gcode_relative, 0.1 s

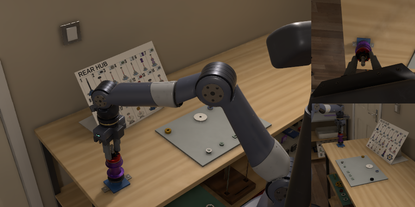R 509 318 147, 1 1 -100, 37 -93 0, 38. Base. Camera -348 741 938, 69 -49 -54, -60 -80 -4

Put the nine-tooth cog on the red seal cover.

G91 G1 X0.0 Y0.1 Z-0.5 A0.0 B0.0 C0.2 S0.0
